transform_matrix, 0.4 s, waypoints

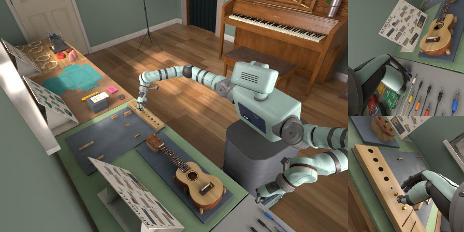R 552 -555 73, 0 0 -100, 88 47 0, 18, tips 13 24 105, 20 54 105, 5 55 105. L 472 353 202, 0 0 -100, -94 35 0, 0, tips 18 -37 68, 15 -41 105, 5 -37 62. Base. Camera 920 565 1003, -35 -66 -66, -85 52 -7
right matrix: -0.472 0.881 -0.004 0.552 0.881 0.472 0.002 -0.555 0.004 -0.003 -1.000 0.073; gripper: 0.018; thumb: 0.013 0.024 0.105; index: 0.020 0.054 0.105; middle: 0.005 0.055 0.105
left matrix: -0.345 -0.938 -0.005 0.472 -0.938 0.345 0.002 0.353 0.000 0.005 -1.000 0.202; gripper: 0.000; thumb: 0.018 -0.037 0.068; index: 0.015 -0.041 0.105; middle: 0.005 -0.037 0.062
base: 0.000 0.000 0.000

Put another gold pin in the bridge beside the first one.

right matrix: -0.473 0.881 0.003 0.552 0.881 0.473 -0.001 -0.554 -0.002 0.002 -1.000 0.050; gripper: 0.019
left thumb: 0.019 -0.037 0.068; index: 0.014 -0.041 0.105
base: 0.000 0.000 -0.001
